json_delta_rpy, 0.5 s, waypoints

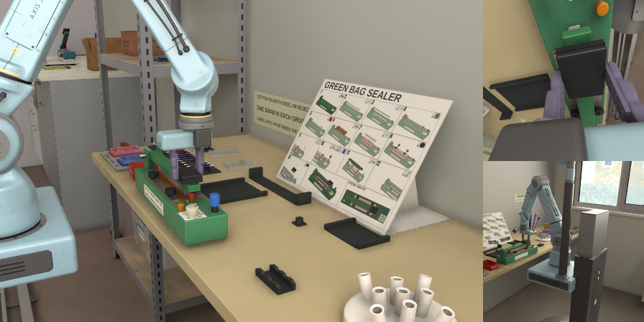R 436 -83 119, -1 0 -100, -100 2 1, 42. Base. Camera 79 -977 417, 44 85 -28, 89 -46 0

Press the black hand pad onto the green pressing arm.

{"arm": {"position": {"x": 0.1, "y": 0.0, "z": -11.1}, "rotation": {"roll": 0.0, "pitch": -0.1, "yaw": 0.0}, "grip": 0.45}}
